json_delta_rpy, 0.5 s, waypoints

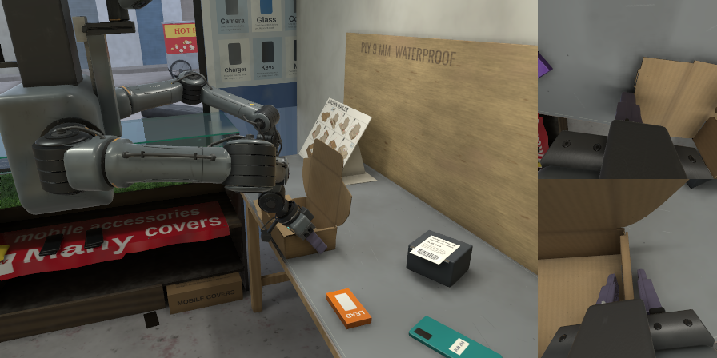R 603 -118 25, 60 -8 -79, 8 -98 16, 32. L 576 261 26, 0 1 -100, 2 -100 -1, 0. Base. Camera 207 -1049 637, 25 89 -37, 96 -28 -3

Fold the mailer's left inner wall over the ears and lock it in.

{"right": {"position": {"x": 0.9, "y": -0.5, "z": -14.5}, "rotation": {"roll": -0.6, "pitch": -2.1, "yaw": -0.5}}, "left": {"position": {"x": -0.6, "y": -20.1, "z": 29.5}, "rotation": {"roll": -16.0, "pitch": -0.4, "yaw": -0.1}}, "base": {"forward": 0.1, "left": 0.0, "turn_left": 0.0}}
